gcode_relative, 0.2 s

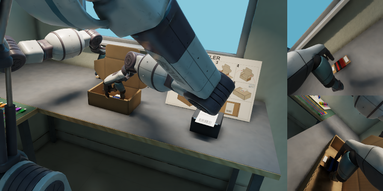R 604 31 35, 13 1 -99, 9 100 2, 36, tips 20 18 153, 22 92 155, 9 56 79. L 855 233 80, 0 15 -99, -100 -1 -1, 65, tips 21 0 153, 21 -116 155, 9 -55 93. Base. Camera -349 -413 575, 86 26 -44, 31 -95 5

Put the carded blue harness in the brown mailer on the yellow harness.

T1 G91 G1 X0.0 Y0.0 Z0.0 A0.0 B0.0 C0.0 S36.5
T1 M100 (thumb) -0.3 -2.4 -0.2
T1 M100 (index) -0.2 2.3 -0.3
